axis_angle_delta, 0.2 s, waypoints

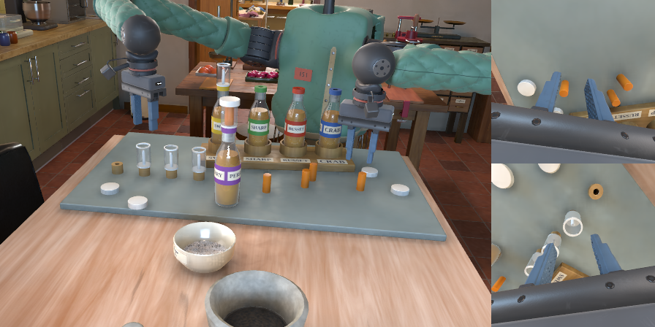R 816 -257 1079, -1 0 -100, -33 -94 0, 51. L 723 250 1056, 0 0 -100, 0 -100 0, 36. Base. Camera 1735 361 1449, -86 -33 -40, -38 93 4

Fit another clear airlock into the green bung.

right position: 0.6 -0.4 -2.4; rotation: -0.08 -0.77 -0.64 0.4
left position: 0.0 0.0 0.0; rotation: -0.62 -0.24 -0.75 0.4
base: 0.0 0.0 0.0
